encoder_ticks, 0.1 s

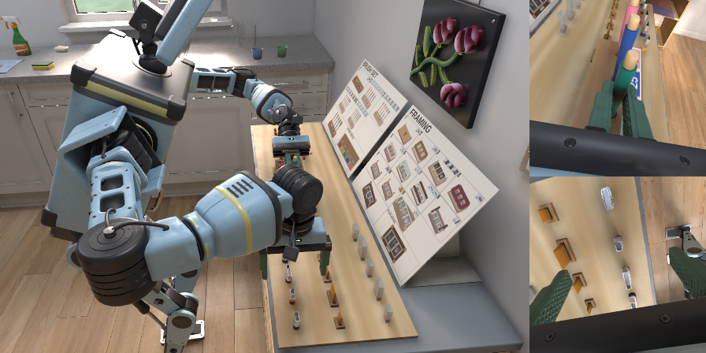R joints 137 82 -108 114 -86 91 -57, 411 -438 958, 0 1 -100, -100 1 0, 110. L joints 99 35 -88 104 -64 29 -46, 472 -49 943, 0 -91 -42, -100 0 0, 13. Torso joints 410. Base. Camera 318 -989 1559, 6 83 -55, 100 -9 -2
3609,2982,816,3351,1072,3081,1395,110,3176,2444,1051,3237,1316,2375,1521,13,410,0,0,2048

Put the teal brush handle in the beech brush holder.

3609,2982,816,3350,1072,3081,1395,110,3172,2442,1057,3232,1323,2384,1511,36,410,0,0,2048
